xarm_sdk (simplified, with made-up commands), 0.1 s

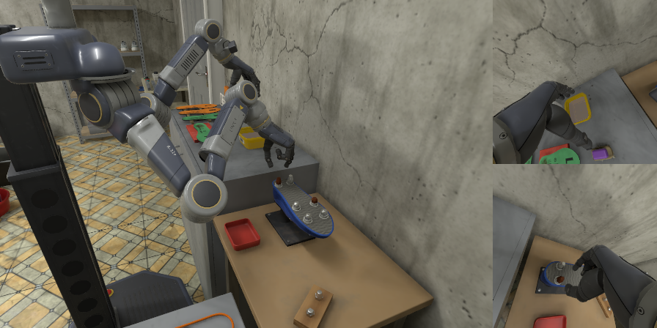R 497 -302 214, -1 0 -100, 85 -52 -1, 19, tips 15 23 124, 15 70 125, 6 44 74, -10 40 66, -21 39 60. L 522 -49 363, 0 0 -100, -100 0 0, 96, tips 15 12 123, 21 -106 124, 4 -106 125, -13 -107 122, -28 -104 102. Base. Camera 23 -895 608, 46 76 -47, 86 -52 0
right.set_servo_cartesian([496.6, -301.6, 214.3, -179.6, 0.4, 58.5])
right.set_gripper_position(169)
right.move_thumb(15.1, 22.8, 124.5)
right.move_index(15.2, 70.2, 125.3)
right.move_middle(6.0, 43.5, 74.2)
right.move_ring(-10.0, 39.8, 66.2)
right.move_little(-21.0, 39.2, 60.0)
left.set_servo_cartesian([522.1, -49.2, 362.7, 179.8, 0.1, -90.0])
left.set_gripper_position(850)
left.move_thumb(15.1, 12.0, 123.1)
left.move_index(21.1, -105.7, 124.2)
left.move_middle(4.0, -106.2, 125.3)
left.move_ring(-12.5, -106.9, 121.5)
left.move_little(-28.1, -104.4, 102.2)
base.move(0.0, 0.0, 0.0)

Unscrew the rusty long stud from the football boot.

right.set_servo_cartesian([497.0, -302.0, 195.4, -180.0, -0.2, 50.5])
right.set_gripper_position(46)
right.move_thumb(16.1, 37.8, 120.5)
right.move_index(17.2, 51.2, 120.3)
right.move_middle(6.0, 43.5, 72.2)
right.move_ring(-10.0, 40.8, 64.2)
right.move_little(-21.1, 39.2, 58.0)
left.set_servo_cartesian([521.3, -49.8, 362.8, 179.9, 0.1, -90.0])
base.move(-0.1, 0.1, 0.0)
